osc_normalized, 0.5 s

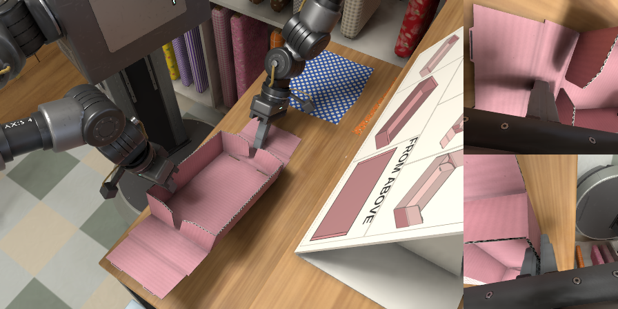R 422 -177 88, 11 24 -97, -93 -33 -18, 2. L 427 73 17, 17 -55 -82, 24 -78 58, 0. Base. Camera 908 -316 887, -48 30 -83, 63 78 -8

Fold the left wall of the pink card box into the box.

[-0.069, 0.225, 0.307, -0.470, -0.144, 0.002, 1.00, 0.000, 0.000, 0.000, 0.000, 0.000, 0.000, 1.00, 0.000, 0.000, 0.000]
